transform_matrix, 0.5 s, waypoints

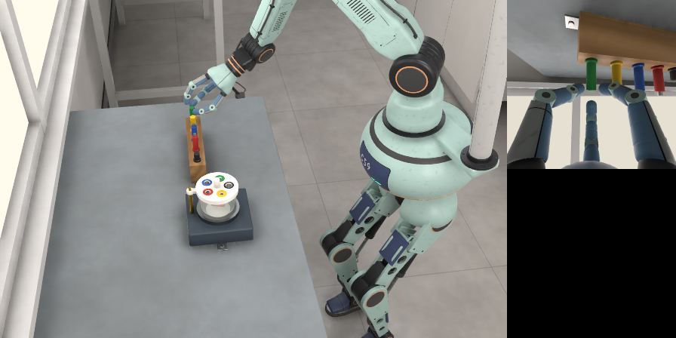R 471 -336 124, 81 -3 -59, 33 85 40, 26, tips 0 -21 147, 18 11 147, -18 10 146. Base. Camera 866 1035 1109, -30 -69 -66, -92 39 0
matrix: -0.492 0.331 0.805 0.471 0.519 0.854 -0.034 -0.336 -0.699 0.401 -0.592 0.124; gripper: 0.026; thumb: 0.000 -0.021 0.147; index: 0.018 0.011 0.147; middle: -0.018 0.010 0.146
base: 0.000 0.000 0.000

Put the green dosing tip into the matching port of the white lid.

matrix: -0.491 0.332 0.805 0.471 0.520 0.854 -0.034 -0.336 -0.699 0.402 -0.592 0.112; gripper: 0.019; thumb: 0.000 -0.015 0.147; index: 0.013 0.008 0.147; middle: -0.014 0.008 0.147
base: 0.000 0.001 0.000
